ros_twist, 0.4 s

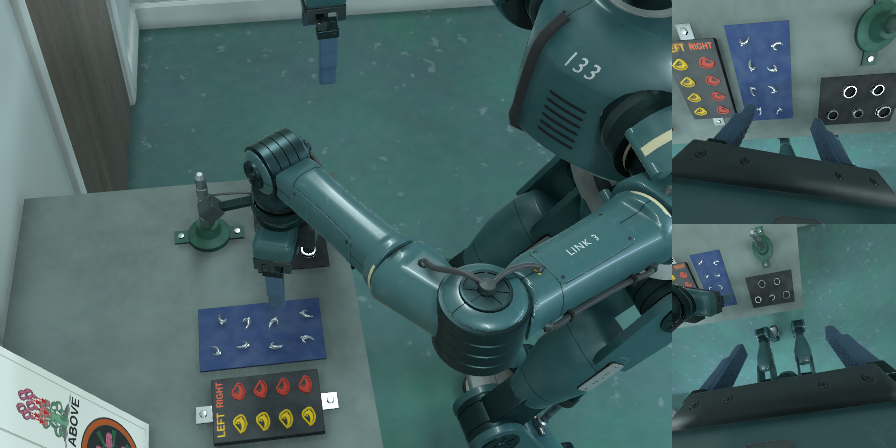R 406 -91 313, 0 0 -100, 0 -100 0, 110. L 489 94 94, 0 0 -100, -36 -93 0, 79. Base. Camera 562 753 978, -14 -63 -77, -98 20 1

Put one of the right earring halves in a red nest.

right_twist: {linear: {x: 0.000, y: 0.000, z: 0.000}, angular: {x: 0.00, y: 0.00, z: 0.00}}
right_gripper: {position: 0.110}
left_twist: {linear: {x: -0.025, y: 0.014, z: -0.050}, angular: {x: 0.01, y: 0.00, z: -0.03}}
left_gripper: {position: 0.021}
cmd_vel: {linear: {x: 0.000, y: 0.000}, angular: {z: 0.000}}
